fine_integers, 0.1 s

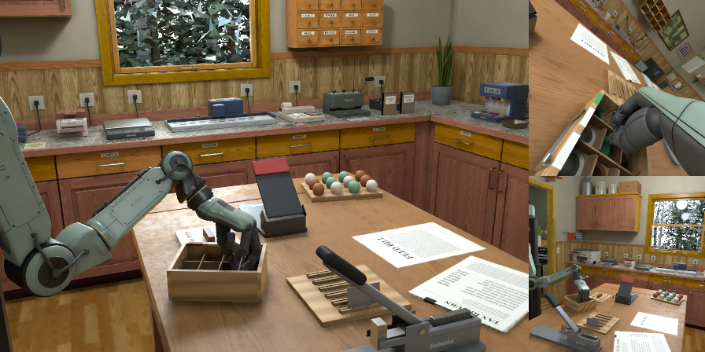R 323 431 56, 12 -10 -99, 94 32 9, 1, tips 19 46 149, 31 66 151, 8 67 150, -13 52 67. Base. Camera 865 -515 574, -43 86 -27, 90 44 -2
32251,43146,5570,17509,24192,-92,119,1941,4618,14875,3082,6566,15081,774,6728,15016,-1334,5212,6696,0,0,0

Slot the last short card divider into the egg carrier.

32366,43242,7958,17509,24195,-86,210,1941,4518,14875,3045,6485,15047,774,6828,15016,-1332,5216,6689,13,0,-1
